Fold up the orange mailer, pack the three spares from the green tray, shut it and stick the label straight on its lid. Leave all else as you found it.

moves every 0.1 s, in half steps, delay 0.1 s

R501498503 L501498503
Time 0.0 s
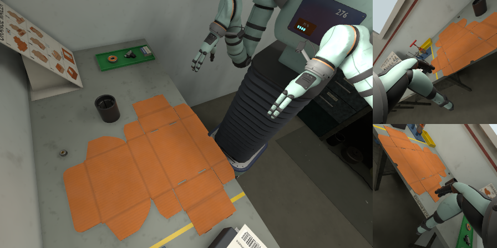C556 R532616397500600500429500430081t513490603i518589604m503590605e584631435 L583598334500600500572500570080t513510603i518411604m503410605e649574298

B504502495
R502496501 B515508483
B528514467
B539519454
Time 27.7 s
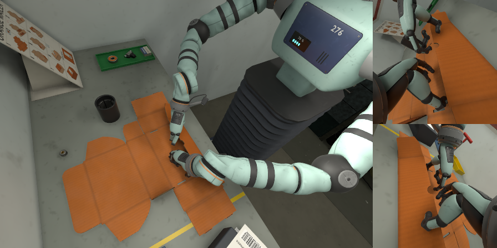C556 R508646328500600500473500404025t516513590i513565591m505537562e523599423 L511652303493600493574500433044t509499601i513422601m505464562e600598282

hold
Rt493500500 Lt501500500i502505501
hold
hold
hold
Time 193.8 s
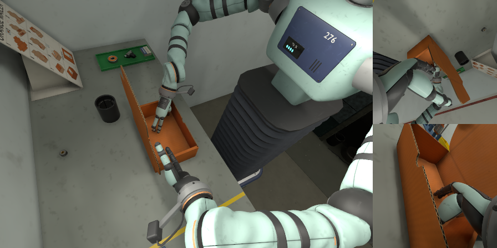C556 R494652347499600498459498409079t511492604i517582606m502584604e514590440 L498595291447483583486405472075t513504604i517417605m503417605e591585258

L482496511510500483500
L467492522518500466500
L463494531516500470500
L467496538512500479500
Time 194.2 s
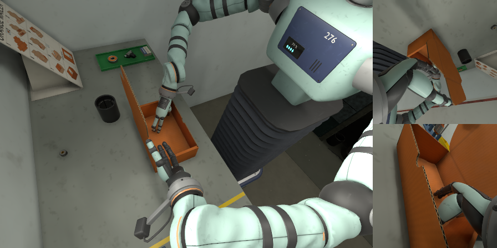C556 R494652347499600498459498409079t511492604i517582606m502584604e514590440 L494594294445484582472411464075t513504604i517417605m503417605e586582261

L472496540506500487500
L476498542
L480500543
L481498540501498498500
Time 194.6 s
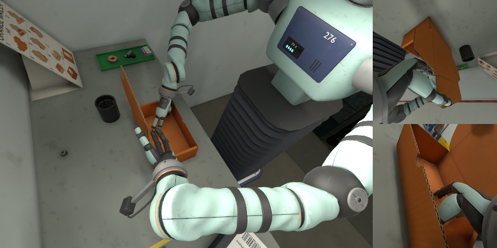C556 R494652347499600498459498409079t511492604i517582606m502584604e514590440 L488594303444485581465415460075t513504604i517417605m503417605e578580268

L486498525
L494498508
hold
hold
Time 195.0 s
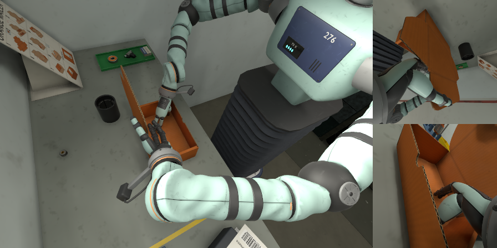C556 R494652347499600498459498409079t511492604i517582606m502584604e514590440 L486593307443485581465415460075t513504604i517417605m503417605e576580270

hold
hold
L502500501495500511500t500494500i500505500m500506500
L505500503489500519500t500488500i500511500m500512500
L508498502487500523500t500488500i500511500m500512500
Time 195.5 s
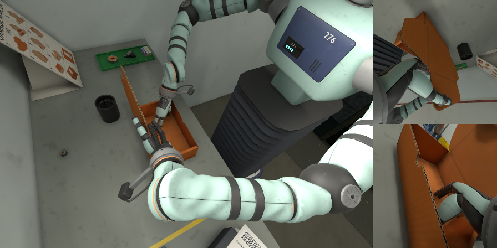C556 R494652347499600498459498409079t511492604i517582606m502584604e514590440 L486594308444484581470413462068t513501605i517420606m503421605e577581269

L506498501487502523500t500488500i500510500m500512500
L503496499488502521500t500488500i500511500m500512500
L501496498489500519500t500489500i500511500m500511500
L504496502487500518500t499503500i500510500m500505500
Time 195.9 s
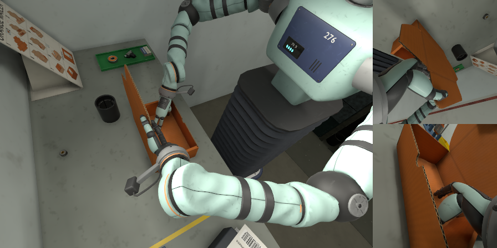C556 R494652347499600498459498409079t511492604i517582606m502584604e514590440 L488593308447483583485405471040t514487605i517433606m503437605e581583266

L512496503484500519500i501506500m500504500
L515496505482502520500t498500500i501503499m500501500
L517494506480502524500t499481496i500513497m500505498
L522496506476502528500t501464489i500523493m501510496
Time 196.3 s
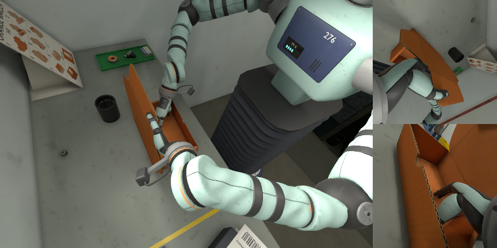C556 R494652347499600498459498409079t512492604i517582606m502584604e514590440 L490593308450486585497402482037t515489605i517436606m503441605e585585263

L523498507472502531500t503457480i500530488m501515494
L522504506469502534500t501467483i500526489m500511496e534524489
L520508505468500536500t498481491i501520493m500503500
L519508502469498538500t494491497i500514495m500496502
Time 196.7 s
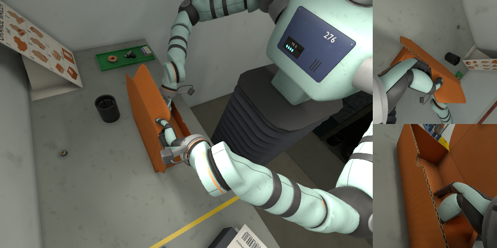C556 R494652347499600498459498409079t512492604i517583606m502585604e514590440 L496593311454494589522403505000t522461598i517447604m504456600e592589260

L518508500468498540500t492498500i499509497m500493503
L516510499465498541500t491504502i500504499m500493503
L512512499464496543500t491507503i501501500m500494503
L508514497466494544500t491508503i501499500
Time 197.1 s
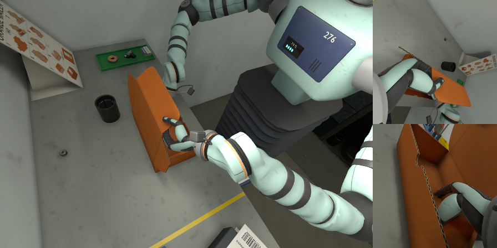C556 R494652347499600498459498409079t512492604i517583606m503585604e514590440 L500595312454502589546415526002t523463600i516449604m504449603e599594259

L506516496468494545500t491509503i501497500m500497501
L503520495469494547500t491510503
L499524493469494547500t491509502i501496501m500498500
L494524493472492546500t491507502i501495501
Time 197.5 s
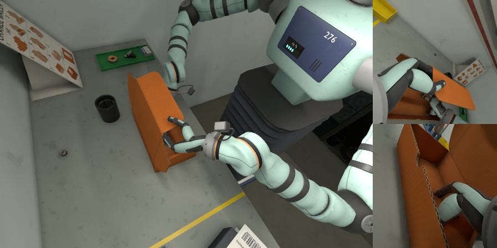C556 R495652347499600498459498409079t512492604i517583606m502585604e514590439 L501598312448507585569444546010t522469602i516449604m504445605e607603262

L492526494475494548500t492506501m500498500
L487526494477494549500
L486524493479494545500
L489518495486498529500i500499500
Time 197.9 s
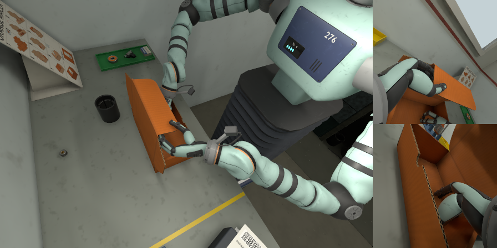C556 R495652347499600498459498409079t511492604i517583606m502585604e514590439 L500602310441502581580487558018t519476604i517444605m504445604e613614270

hold
hold
hold
L488512497493498521500t495502500
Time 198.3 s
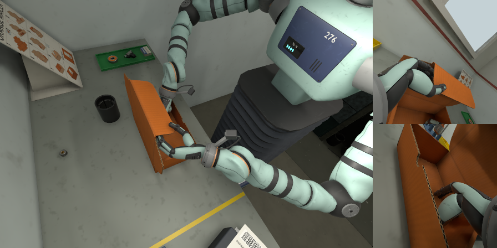C556 R495652347499600498459498409079t511492604i517583606m502585604e514590440 L499603310441500581581497559020t518476604i517443605m504444605e614616271

L481520493484496543500
L480522491483496550500
L480520491487498547500t495502501
L487514494493498530500
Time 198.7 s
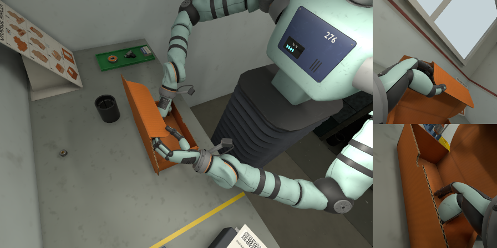C556 R495652347499600498459498409079t511492604i517583606m502585604e514590440 L497606309440490580575527560021t518476604i517440605m504446604e611616274

hold
hold
hold
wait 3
L495502497499502497500
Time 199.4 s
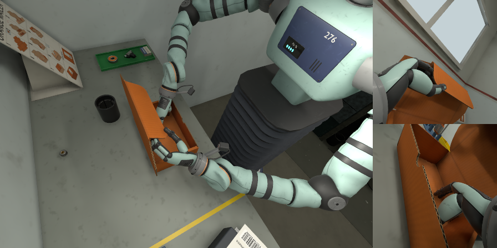C556 R495652347499600498459498409079t512492604i517583606m502585604e514590440 L496607309441487580572535560021t518476604i516439605m504447604e609617275

L496494498505502480500
L501486498514500460500
L504482500516500452500
L507480499516500452500
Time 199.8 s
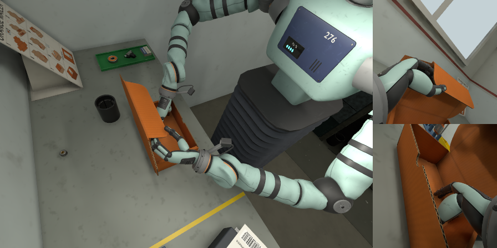C556 R495652347499600498459498409079t512492604i517583606m502585604e514590440 L497605308439493579578515561023t516478605i517441605m504444605e611616274

L507478494518502453500
R502528505 L508478488518502453500
L510476474518502456500e493460453
L512476459519504458500e496440434
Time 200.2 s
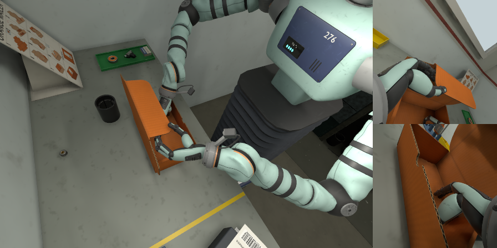C556 R495652347499600498459498409079t512492604i517583606m502585604e514590440 L499601307440504580577478559025t515480605i517442605m504443605e612616272

L515478445518508466500e504430431
L517480435515510476500e515430434
L521482426508512493500t500500499i501499500e529442447
L520484428504512506500e534464465
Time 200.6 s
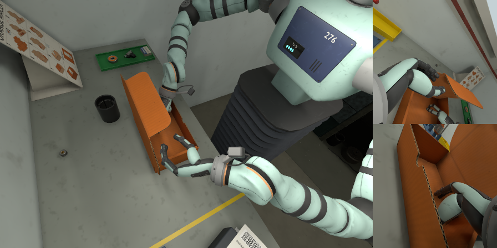C556 R495652347499600498459498409080t512491604i517583606m502584604e514590440 L503596295446506584573454551023t513479605i517443605m504443605e614602258

L511488457t500501500e520484485
hold
hold
R497500501500500500500 L496498503
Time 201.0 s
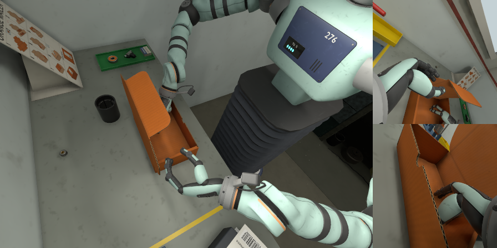C556 R495652347499600498459498409080t511491604i517583606m502584604e514590440 L506594287449504586577457547025t513480604i518442605m504443605e618597253

L497498501
hold
hold
hold
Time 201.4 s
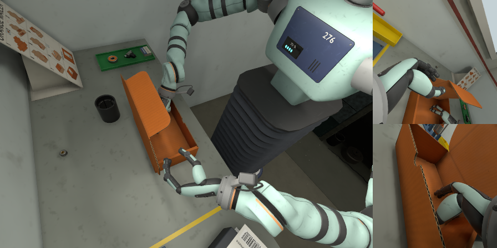C556 R494651347499600498459498409079t513492604i517584606m504584605e514590440 L505594287449504586577456547025t513480604i518442605m504443605e618597253

R506516505501500498500 L504498500
R510528507 L506498501
R509530509
hold
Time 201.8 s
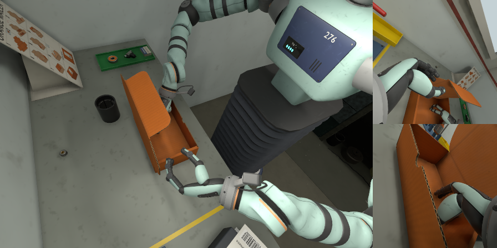C556 R495651347499600498459498409079t510493604i517584606m501586604e514590440 L507594287449504586577456547025t513480604i518442605m504443605e619597253

hold
L496500503
L496502500497502501500t500503500i500497500m500496500
L488514488481508509500t500508500i500491500m500491500
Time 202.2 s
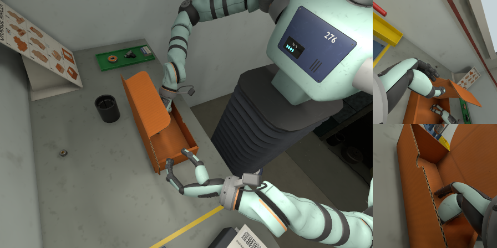C556 R495651347499600499458498409080t510493604i517585606m501586604e514590439 L507594286449504586577457547025t513480604i518442605m504442605e619597253

L479528475464514516500t500514500i500486500m500486500
L476534471456516519500t500514500i500486500m500486500
L476534471456514519500t500510500
L477534474456514519500
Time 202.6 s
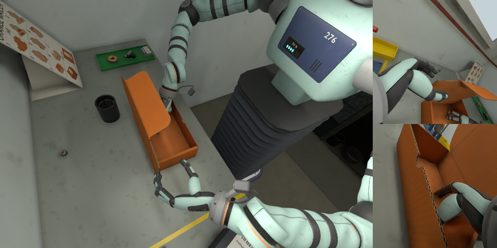C556 R495652347499600499458498409080t510493604i517585606m501586604e514590439 L503601281457521588586479547054t513494605i518427605m504427605e615599256

L476534476456516519500
L473538478461514517500
L465540481466510515500
L449546487478506510500
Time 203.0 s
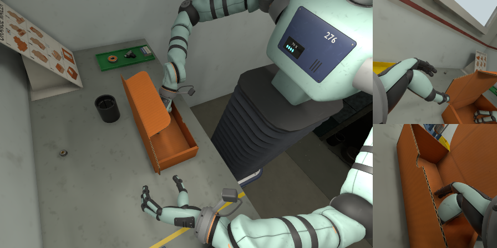C556 R495652347499600499458498409080t510493604i517585606m501586604e514590439 L498611275462542582592505539059t513497605i518425605m504425605e608602260

L439548494489502504500
L458532500
hold
hold
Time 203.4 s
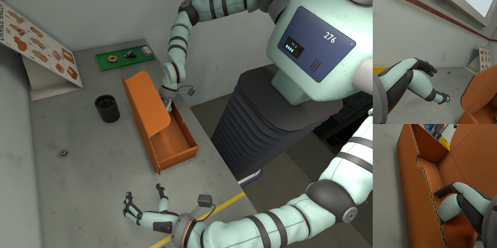C556 R495652347499600499458498409080t510493604i517585606m502586604e514590439 L488619273463547580592511537060t513497605i518425605m504425605e596602268

L499498502498500499500
hold
hold
hold
hold
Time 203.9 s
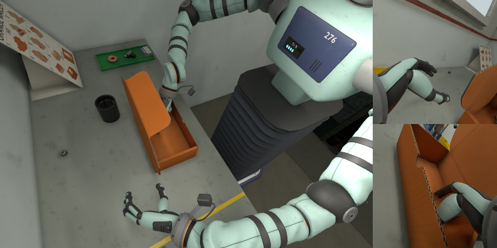C556 R495652347499600499458498409080t510493604i517585606m501586604e514590439 L488619273463547580592511537060t513497605i518425605m504425605e595602268

L488504525500498500500
L479510550499498502500
R505528509 L485510555
L500508547498500504500
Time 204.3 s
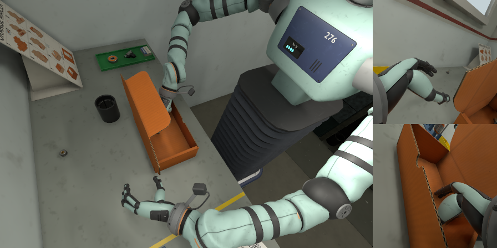C556 R495652347499600499458498409080t510493604i517585606m501586604e514590440 L485621280462547579592512537060t513497605i518425605m504425605e595603270

L520502538497500505500
R506526507 L534496531497500507500
L539494529496500509500
R505524509 L535492534498500508500
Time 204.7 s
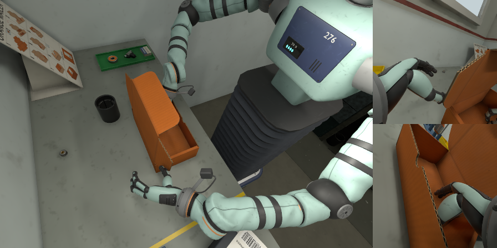C556 R495652347499600499459498409080t510493604i517585606m502586604e514590440 L491621287459548578591517537057t511494605i518425605m504425605e601608270

L525490540t502504499
L514490542502502496500
L504492530t504507499
Lt505509500
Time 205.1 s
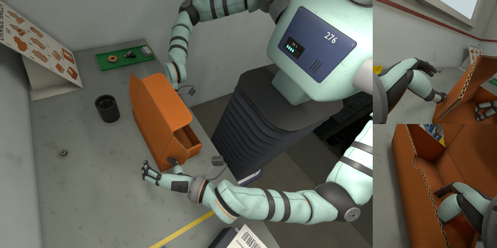C556 R495652347499600498459497409081t508491603i518584606m504585604e514590440 L496619294459547578591519537053t509490604i518425605m504425605e607611269

Lt507511500
Lt508513500
L500496504t507503501i499504500m500503500
L514484480t504494501i499510500m500508500
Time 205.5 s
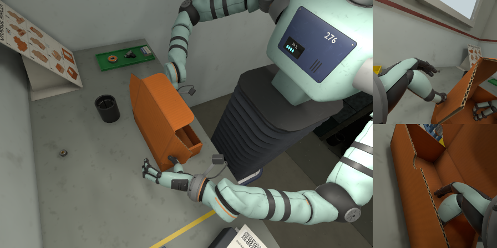C556 R495652347498600498460497409081t508490603i518584606m505584604e514590440 L496619295459547578591518537055t509492604i518425605m504425605e607611269

R499522506 L529470452t503491501i500513500m500512500
L536462437t501497500i500507500m500511500
R499520506 L536462437499498497500t500498500i500505500m500505500
L536466461492492494500t500498500m499500500
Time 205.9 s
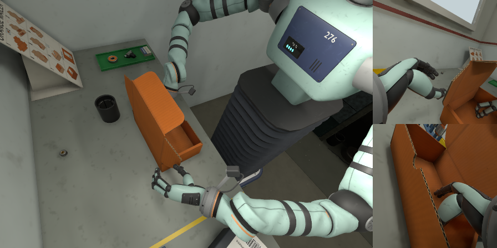C556 R495652347499600498460497409081t508491603i518584606m505585604e514590440 L503613284459547578591518537035t513484604i518436605m504437605e613608263

L535468492484486488500t501483497i500511498m500504499
L536472523477480483500t503469489i499521494m500510497
L537474544470476479500t500497500i500502500m500502500e516484485
L535472552468474478500t499514503i501491502m500497501e496500500
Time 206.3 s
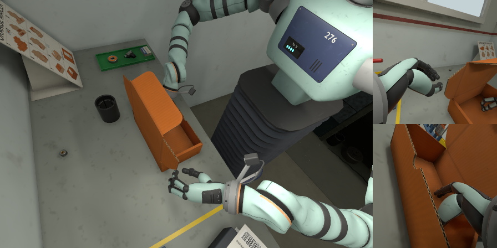C556 R495652347498600498460497409081t508491603i518584606m505585604e514590440 L511607284456562565588515546004t514464600i517452602m504443603e621600255

R499518506 L532472550468472478500t498519505
L532474550467470476500m500498501
L529476547469472477500
L517482530480484486500
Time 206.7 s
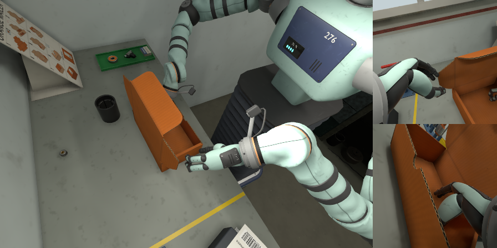C556 R495652347499600498460497409081t508491603i518584606m505585604e514590440 L519602294456582537578515561030t513482604i518439605m503439605e617600255

hold
hold
hold
L474502490505500494500
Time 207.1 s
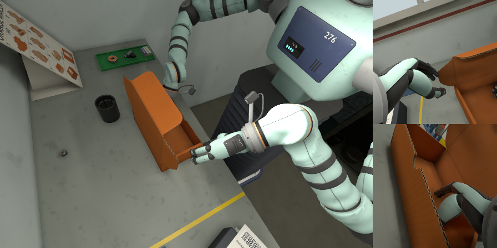C556 R495652347499600498460497409081t508491603i518584606m505585604e514590440 L521600296457585530575515564031t512482605i518439605m503439605e611598256

L451504477508500488500
L442506473508500488500
L445508476509500491500
L457516489506500492500
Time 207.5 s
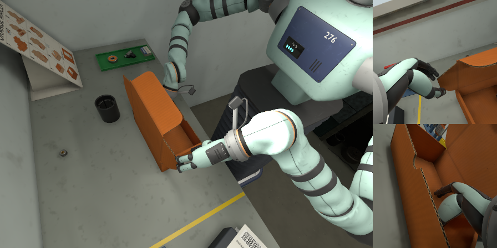C556 R495652347499600498460497409081t508491603i518584606m505585604e514590440 L511602291464587535576506564031t512482605i518439605m503439605e605596257

L471524502
L478532510
L483532512
L491520509
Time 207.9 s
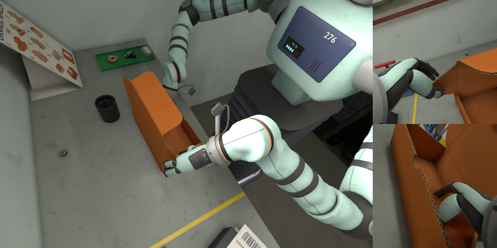C556 R495652347499600498460497409081t508491603i518584606m505585604e514590440 L505608291467587536577503564031t512482605i518439605m503439605e601597259

L496506505
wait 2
Lt500496500i500502500m500503500
Lt500494500i500504500m500505500
Lm500505500
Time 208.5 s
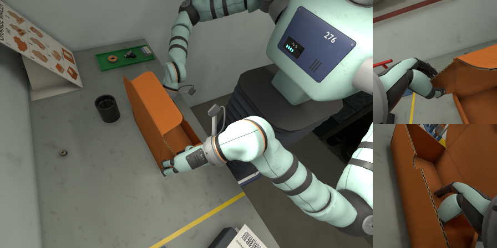C556 R495652347499600498460497409081t508491603i518584606m505585604e514590440 L505610292466587536576503564030t512482605i518439605m503439605e601598261

Lt500495500i500504500m500505500
Lt500496500i500504500m500505500
Lt500496500i500504500m500505500
Lt500496500i500504500m500505500
